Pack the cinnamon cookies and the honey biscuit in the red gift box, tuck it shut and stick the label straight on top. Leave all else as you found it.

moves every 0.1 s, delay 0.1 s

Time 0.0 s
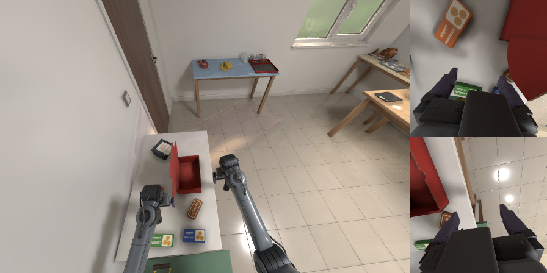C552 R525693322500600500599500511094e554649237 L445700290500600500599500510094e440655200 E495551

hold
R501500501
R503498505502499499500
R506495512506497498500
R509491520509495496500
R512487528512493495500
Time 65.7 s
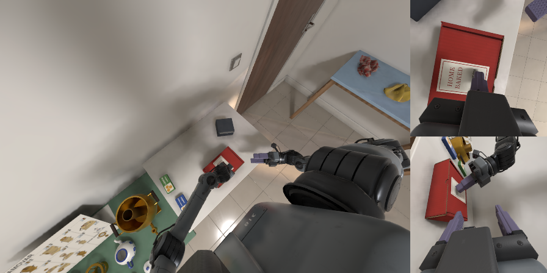C568 R568696295401511500489401508076e637605277 L537719284531591528569499427000e468644202 E457568

L502508498
hold
hold
hold
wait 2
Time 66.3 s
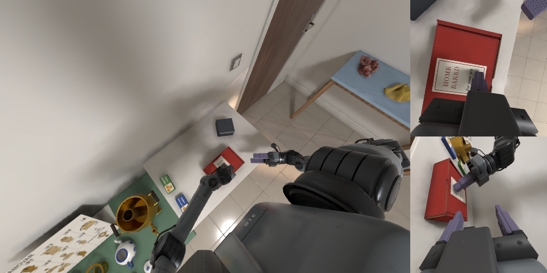C568 R568696295401511500489401508076e637605277 L538720283531591529569500427000e469644201 E457568

R502500499
hold
R502500499
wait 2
L501506498
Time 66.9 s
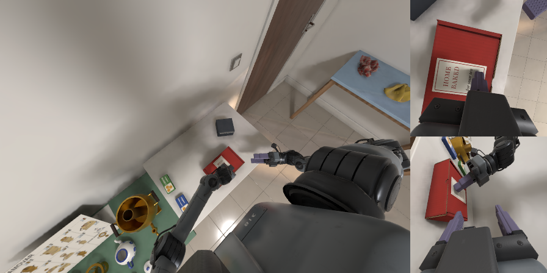C568 R568696295401511500489401508076e637605277 L538720283531591529569500427000e469644201 E457568

L501501498
L500493497499500500540
L495479493500500499540
L488467489500500499540
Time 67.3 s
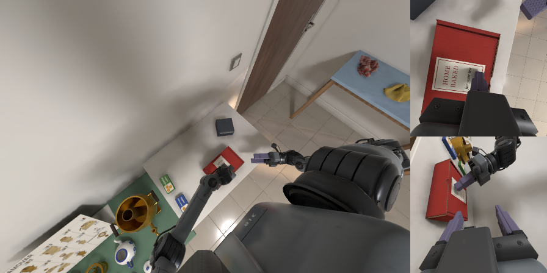C568 R569696295401511500489401508076e637605277 L538717282531591528569499427000e468645200 E457568

L481467485500500500540
L479470483500500500540
L475475480500500500540
L472480479500500500538e489503477
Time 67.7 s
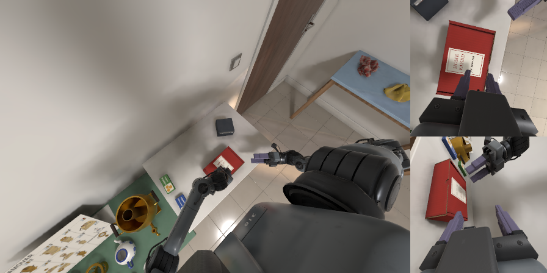C568 R569696295401511500489401508076e637605277 L530703275531591529569499427045e464647191 E457568

L471481478
L471481478
L472481477
L473483479
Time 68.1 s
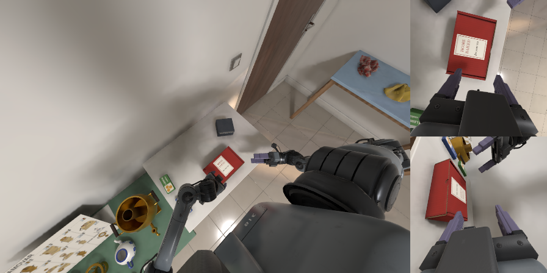C568 R569696295401511500489401508076e637605277 L517694265531590529569499428075e460648180 E457568

L483490487
L494497496499500501500
hold
L500500501
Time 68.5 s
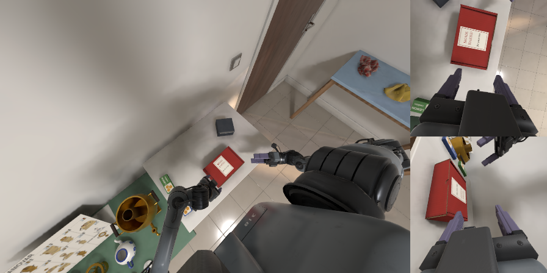C568 R569696295401511500489401508076e637605277 L511690260531591529569500427075e459648175 E457568

hold
hold
hold
hold
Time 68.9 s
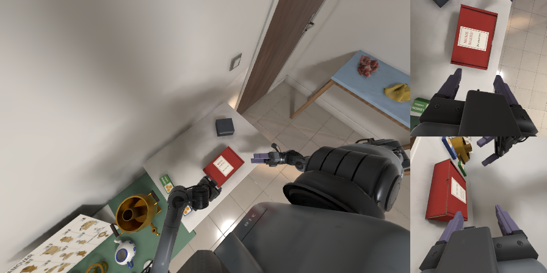C568 R569696295401511500489401508076e637605277 L511690260530591528569500428075e459648176 E457568

hold
hold
hold
hold
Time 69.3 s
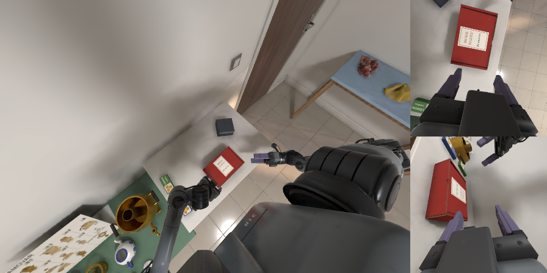C568 R569696295401511500489401508076e637605277 L511690260530591528569500428075e459648176 E457568

hold
hold
hold
hold
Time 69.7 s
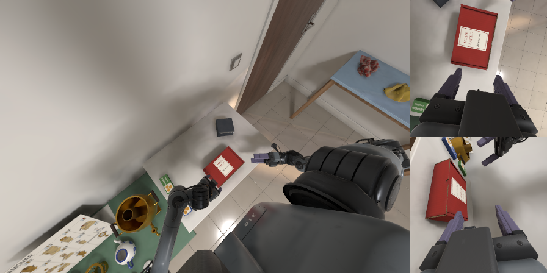C568 R569696295401511500489401508076e637605277 L511690260530591528569500428075e459648176 E457568

done
